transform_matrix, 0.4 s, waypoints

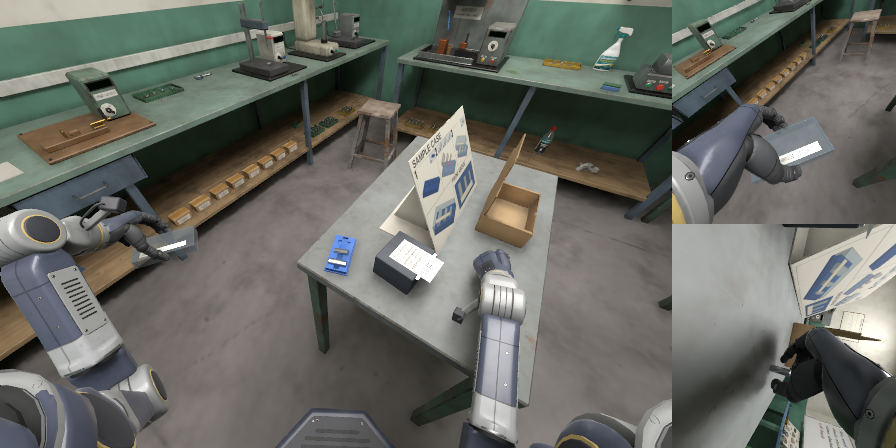R 481 -421 22, 20 -78 -59, 97 25 0, 17, tips 15 24 124, 15 69 126, 6 44 74, -10 40 66, -21 39 59. L 462 417 142, 16 -33 -93, -91 -42 0, 61, tips 15 -8 125, 24 -84 125, 6 -85 126, -10 -43 55, -22 -42 51. Base. Camera 113 4 594, 69 2 -73, 3 -100 0
right matrix: -0.147 0.969 0.201 0.481 0.572 0.249 -0.782 -0.421 -0.807 0.000 -0.590 0.022; gripper: 0.017; thumb: 0.015 0.024 0.124; index: 0.015 0.069 0.126; middle: 0.006 0.044 0.074; ring: -0.010 0.040 0.066; little: -0.021 0.039 0.059
left matrix: 0.392 -0.906 0.160 0.462 -0.843 -0.423 -0.333 0.417 0.369 -0.004 -0.929 0.142; gripper: 0.061; thumb: 0.015 -0.008 0.125; index: 0.024 -0.084 0.125; middle: 0.006 -0.085 0.126; ring: -0.010 -0.043 0.055; little: -0.022 -0.042 0.051
base: 0.000 0.000 0.000

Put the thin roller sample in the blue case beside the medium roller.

right gripper: 0.005; thumb: 0.015 0.033 0.124; index: 0.015 0.058 0.126; middle: 0.006 0.044 0.073; ring: -0.010 0.040 0.065; little: -0.022 0.039 0.059
left matrix: 0.392 -0.906 0.160 0.461 -0.843 -0.423 -0.333 0.417 0.369 -0.004 -0.929 0.143; gripper: 0.047; thumb: 0.016 -0.022 0.124; index: 0.024 -0.077 0.125; middle: 0.006 -0.080 0.125; ring: -0.010 -0.044 0.055; little: -0.021 -0.041 0.052
